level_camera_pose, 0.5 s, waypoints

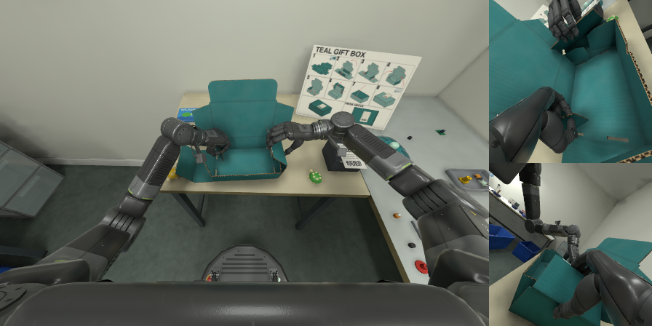R 108 451 378, -64 77 -3, -77 -64 -5, 64, tips 15 -7 124, 20 73 125, 4 70 124, -13 74 121, -26 80 109. L -93 517 414, 2 99 14, -84 9 -53, 0, tips 17 -36 107, 20 -49 108, 6 -46 60, -10 -43 56, -22 -42 51. Base. Head 0 52. Camera 556, 0 82 57, 100 0 0
R527613345436577497423436495064t500500500i500500500m500500500r500500500l500500500 L477629354502599514416509447000t500500500i500500500m500500500r500500500l500500500 B500500500 E500500

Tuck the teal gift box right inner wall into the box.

R524611345435576497425434496049t500539500i500488498m500498499r500495499l494495500 L477632353502599512416508447000t505483491i504516486m500501503r500501501 B500499500
